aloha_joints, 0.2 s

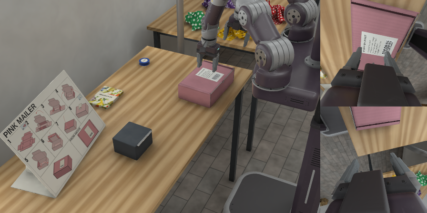R joints 17 30 -1 140 -138 -3 32, 355 -269 182, 14 0 -99, 99 -2 14, 94. L joints -37 54 -2 98 -3 27 -54, 419 -79 122, 4 0 -100, -100 7 -4, 68. Torso joints 783. Base. Camera -195 1378 1076, 42 -68 -60, -87 -49 -5
[-0.654, 0.950, -0.027, 1.715, -0.054, 0.470, -0.944, 0.72, 0.290, 0.530, -0.011, 2.441, -2.400, -0.057, 0.557, 1.00, 0.783, 0.000, 0.000, 0.000]

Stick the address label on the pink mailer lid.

[-0.650, 0.776, -0.003, 1.893, -0.044, 0.449, -0.956, 0.84, 0.289, 0.531, -0.012, 2.442, -2.400, -0.057, 0.559, 1.00, 0.783, 0.000, 0.000, 0.000]
